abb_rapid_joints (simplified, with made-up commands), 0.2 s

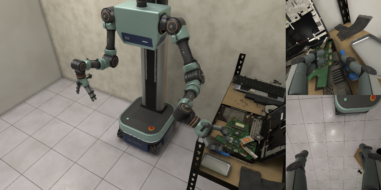R joints 6 0 109 0 -115 -90, 432 -238 660, 0 0 -100, 0 100 0, 126, tips 0 -75 146, 12 74 147, -12 74 147. L joints 14 34 79 -31 -86 144, 479 682 753, 1 91 -42, 87 -22 -44, 42, tips 0 29 145, 12 -30 146, -12 -30 146. Torso joints 553. Camera 1205 705 1537, -67 -42 -61, -51 86 -2
T_ROB_R: MoveAbsJ [5.9,0.0,109.5,-0.1,-115.2,-90.0], v10, fine, tool0;
T_ROB_R: g_MoveTo 126.1;
T_ROB_R: Set_thumb [0.0,-74.9,145.6];
T_ROB_R: Set_index [11.5,73.6,146.7];
T_ROB_R: Set_middle [-11.5,73.6,146.7];
T_ROB_L: MoveAbsJ [13.9,34.3,78.8,-31.3,-85.6,143.6], v10, fine, tool0;
T_ROB_L: g_MoveTo 41.8;
T_ROB_L: Set_thumb [0.0,29.2,144.9];
T_ROB_L: Set_index [11.5,-29.7,146.3];
T_ROB_L: Set_middle [-11.5,-29.7,146.3];
Set_torso [553.2];

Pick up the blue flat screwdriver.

T_ROB_R: MoveAbsJ [5.9,0.0,109.4,-0.1,-115.2,-90.1], v10, fine, tool0;
T_ROB_L: MoveAbsJ [13.6,33.0,80.0,-32.3,-86.9,143.1], v60, fine, tool0;
T_ROB_L: g_MoveTo 44.3;
T_ROB_L: Set_thumb [0.0,32.2,145.9];
T_ROB_L: Set_index [11.5,-30.2,146.1];
T_ROB_L: Set_middle [-11.5,-30.2,146.1];
